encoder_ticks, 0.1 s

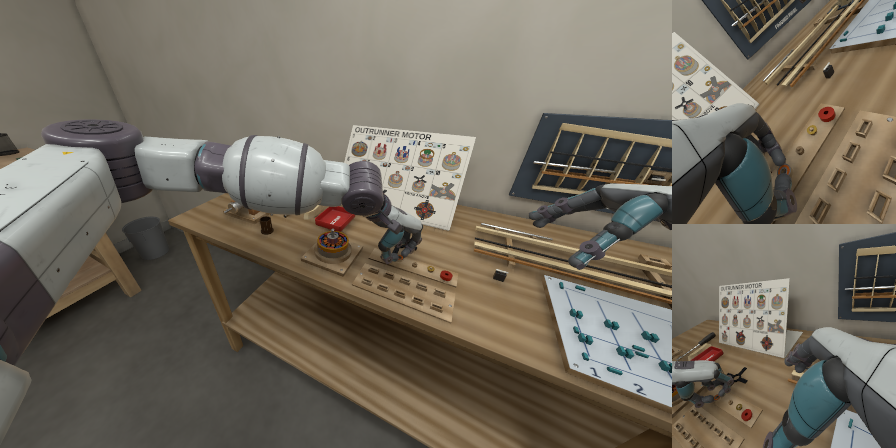R joints -25 123 58 104 129 -30 26, 774 -146 177, -18 65 -74, 97 26 -1, 119, tips 21 -14 152, 30 130 154, 6 130 155. L joints 134 52 -105 112 67 -49 42, 765 131 17, 3 -1 -100, -87 49 -3, 5, tips 24 -39 134, 27 -73 136, 9 -55 84. Torso joints 290. Base. Head 29 32. Camera 254 43 435, 74 40 -54, 48 -88 0
1764,3445,2712,3232,3515,1703,2339,119,21,-14,152,30,130,154,6,130,155,3571,2638,857,3327,2806,1492,2521,5,24,-39,134,27,-73,136,9,-55,84,290,0,0,2048,2372,2418

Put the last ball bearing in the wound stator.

1763,3444,2710,3234,3513,1705,2340,119,21,-14,152,30,130,154,6,130,155,3611,2644,865,3331,2856,1469,2498,0,25,-47,130,28,-66,132,9,-55,82,291,0,0,2048,2371,2418
